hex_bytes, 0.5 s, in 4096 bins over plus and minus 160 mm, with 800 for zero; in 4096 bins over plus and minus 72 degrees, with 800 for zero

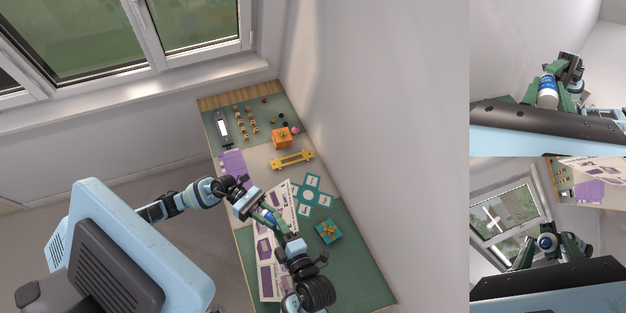R 80 732 174, -36 28 89, -3 95 -31, 52. L 75 734 180, 77 -17 -62, -64 -26 -72, 31. Base. Camera 1142, -5 87 48, 100 6 0

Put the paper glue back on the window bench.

7FE7FB8027FE7F37FCC2A800800800800800800C28800800800
